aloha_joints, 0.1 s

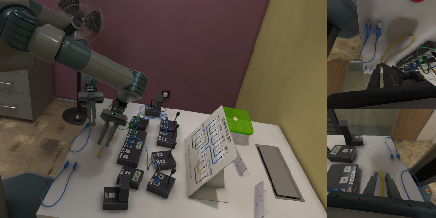R joints 65 23 -117 83 -86 93 -150, 384 -241 55, -60 -42 -68, -58 82 0, 30. L joints 67 20 -122 99 112 -13 116, 385 -102 87, -25 -73 -63, 95 -32 0, 11. Torso joints 822. Base. Camera -116 -1236 949, 56 66 -51, 81 -57 15
[1.169, 0.355, -2.135, 1.728, 1.959, -0.219, 2.031, 0.08, 1.141, 0.395, -2.037, 1.456, -1.503, 1.624, -2.612, 0.23, 0.822, 0.000, 0.000, 0.000]

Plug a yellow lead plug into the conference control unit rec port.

[1.172, 0.354, -2.138, 1.730, 1.959, -0.217, 2.034, 0.00, 1.146, 0.407, -2.063, 1.502, -1.522, 1.588, -2.593, 0.23, 0.821, 0.000, 0.000, 0.001]
